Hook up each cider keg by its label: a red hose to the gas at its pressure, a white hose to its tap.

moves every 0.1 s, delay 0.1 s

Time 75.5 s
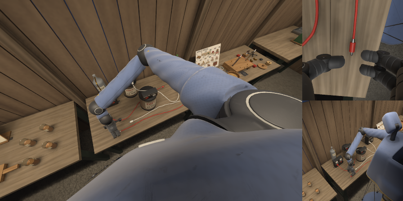C559 R424723309497600499550500413027t500474659i515524660m485524660e494593381 E474558

R505542502e508524494
R504540502e507524493
R502532500e505520494
R500522499
R499514498
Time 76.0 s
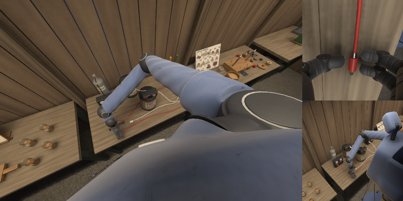C559 R425742310497600498549500413027t500474659i515524660m485524660e496604377 E474558

R500506499
hold
hold
Rt500504500i500496501m500495500
hold
hold
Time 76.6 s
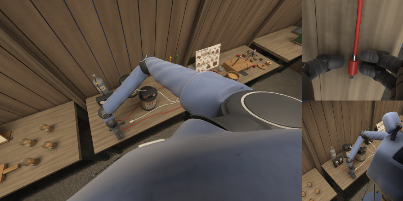C559 R425743311497600499549500413024t500476658i515522659m485522660e496605377 E474558

Rt500503501i500496502m500496501
Rm500496501
Rt500502501i500496501m500495500
R500503499t500503500i500496501m500495500
Rt500499500i500496501m500499500
